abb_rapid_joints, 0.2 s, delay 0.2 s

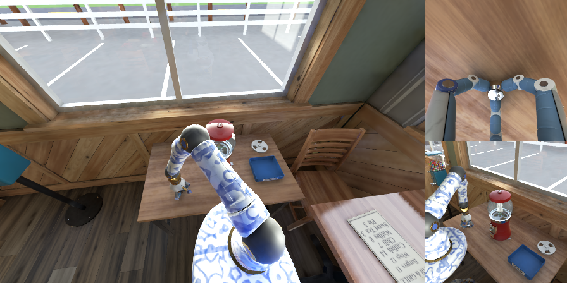R joints -28 63 16 100 -40 22 -36, 395 301 1, 0 1 -100, -34 94 1, 24, tips 0 -20 131, 17 9 131, -18 9 131. Torso joints 581. Base. Head -7 49. Camera 18 142 883, 66 -8 -75, -12 -99 0
MoveAbsJ [-28.5,63.4,16.4,100.0,-39.9,22.3,-36.1], vmax, fine, tool0;
g_MoveTo 23.8;
Set_thumb [0.0,-20.1,131.1];
Set_index [17.5,8.7,130.6];
Set_middle [-17.8,9.2,130.5];
Set_torso [580.9];
Set_base [0.0,0.0,0.0];
Set_head [-7.0,48.6];

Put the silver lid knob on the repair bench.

MoveAbsJ [-27.9,63.6,17.2,99.3,-39.4,23.8,-36.8], vmax, fine, tool0;
g_MoveTo 28.4;
Set_thumb [0.0,-23.1,131.4];
Set_index [19.7,10.0,131.0];
Set_middle [-20.5,10.5,130.9];
Set_base [0.0,-0.1,0.0];
